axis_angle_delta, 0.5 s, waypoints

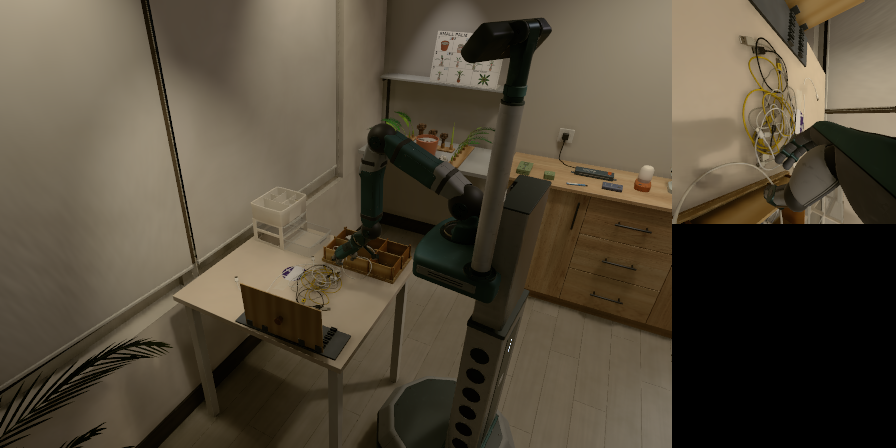R 522 -32 84, 25 -52 -82, 72 66 -20, 32, tips 15 24 124, 24 70 126, 7 72 125. Base. Camera -329 1239 1151, 50 -70 -51, -82 -58 0

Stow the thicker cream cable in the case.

position: -0.1 1.4 -0.7; rotation: -0.39 -0.42 0.82 5.5; gripper: 2.0; thumb: 0.0 0.4 -0.1; index: 0.0 -0.2 -0.1; middle: 0.0 -0.4 0.0
base: 0.0 0.0 0.0
